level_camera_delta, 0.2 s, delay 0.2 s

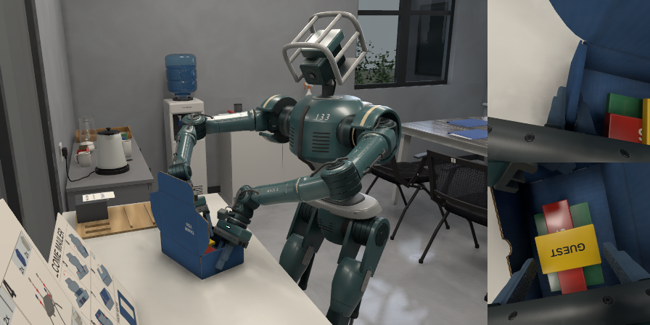R -160 582 1261, 23 94 -26, -77 1 -64, 95. L -86 605 1135, -44 82 -36, -63 0 77, 9. Base. Camera 635, 0 26 97, 100 2 0

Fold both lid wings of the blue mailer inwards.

R469422534490500490460 L507487506500501500517 B500500500
